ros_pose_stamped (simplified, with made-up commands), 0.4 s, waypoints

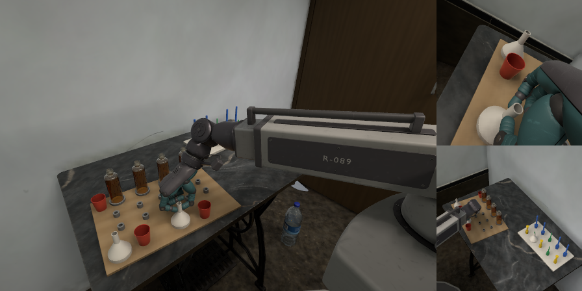R 437 380 48, -14 -4 -99, 2 100 -4, 0, tips 18 35 104, 19 59 104, 7 34 81, -8 30 74, -17 31 64. Base. Camera -5 488 499, 78 -40 -48, -45 -89 1
pose: {position: {x: 0.4367, y: 0.3795, z: 0.0485}, orientation: {x: -0.009, y: -0.997, z: 0.018, w: 0.069}}
gripper: {position: 0.0000}
thumb: {thumb_x: 0.0176, thumb_y: 0.0352, thumb_z: 0.1037}
index: {index_x: 0.0188, index_y: 0.0586, index_z: 0.1039}
middle: {middle_x: 0.0067, middle_y: 0.0338, middle_z: 0.0813}
ring: {ring_x: -0.0085, ring_y: 0.0301, ring_z: 0.0736}
little: {little_x: -0.0169, little_y: 0.0306, little_z: 0.0642}
base: {forward: 0.0000, left: 0.0000, turn_left: 0.000}

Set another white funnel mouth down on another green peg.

pose: {position: {x: 0.4371, y: 0.3795, z: 0.0542}, orientation: {x: -0.009, y: -0.997, z: 0.018, w: 0.069}}
gripper: {position: 0.0001}
thumb: {thumb_x: 0.0175, thumb_y: 0.0371, thumb_z: 0.1019}
index: {index_x: 0.0195, index_y: 0.0551, index_z: 0.1013}
middle: {middle_x: 0.0068, middle_y: 0.0322, middle_z: 0.0759}
ring: {ring_x: -0.0084, ring_y: 0.0288, ring_z: 0.0683}
little: {little_x: -0.0159, little_y: 0.0299, little_z: 0.0615}
base: {forward: -0.0001, left: 0.0000, turn_left: 0.000}
